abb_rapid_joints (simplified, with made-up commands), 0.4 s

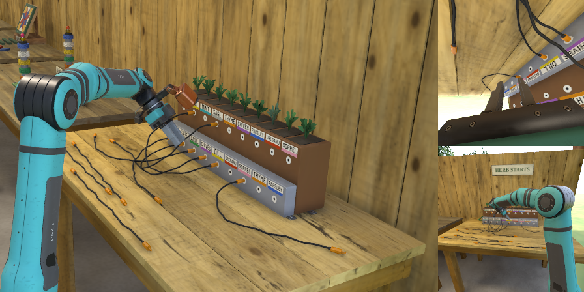R joints -50 10 93 -41 83 101, 609 433 976, 48 -45 -75, 69 73 1, 30. Base. Camera -48 -1141 1547, 43 84 -32, 90 -44 5
MoveAbsJ [-50.4,9.5,92.7,-41.4,82.8,101.3], v10, fine, tool0;
g_MoveTo 29.7;
Set_base [0.0,0.0,0.0];

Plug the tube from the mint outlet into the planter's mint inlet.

MoveAbsJ [-50.9,8.8,97.2,-36.8,93.0,119.5], v200, fine, tool0;
Set_base [-0.2,-0.1,0.0];
